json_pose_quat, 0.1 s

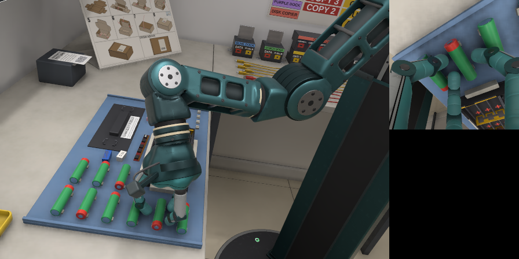R 507 -113 849, 0 0 -100, -22 -97 0, 30, tips 0 -18 153, 30 17 153, -15 9 153. Base. Camera 769 194 1296, -59 -60 -54, -77 62 14
{"arm": {"position": [0.507, -0.113, 0.849], "rotation": [0.002, -0.994, 0.113, 0.000], "gripper": 0.030, "thumb": [0.000, -0.018, 0.153], "index": [0.030, 0.017, 0.153], "middle": [-0.015, 0.009, 0.153]}, "base": [0.000, 0.000, 0.000]}

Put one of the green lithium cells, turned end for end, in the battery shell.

{"arm": {"position": [0.507, -0.113, 0.846], "rotation": [0.002, -0.994, 0.112, -0.001], "thumb": [0.000, -0.017, 0.152], "index": [0.030, 0.018, 0.153], "middle": [-0.015, 0.009, 0.152]}}
